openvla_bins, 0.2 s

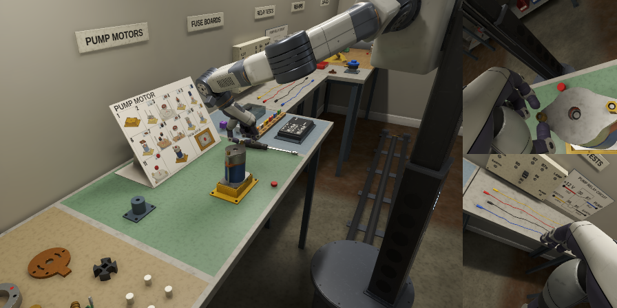R 711 -652 1441, -1 88 48, -73 -33 60, 96, tips 15 -12 123, 21 106 124, 4 106 125, -13 107 122, -28 104 102. L 37 -32 1028, 0 88 48, -99 -7 12, 10, tips 18 -29 107, 17 -65 108, 6 -43 74, -10 -40 64, -21 -39 59. Camera 608, 0 -88 -48

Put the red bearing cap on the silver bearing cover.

128 128 128 128 128 128 255 128 128 128 128 128 128 128 128 128 128 128 128 128 128 128 128 128 129 128 91 108 27 128 128 128 128 128 128 128 128 128 128 128 129 128 128 129
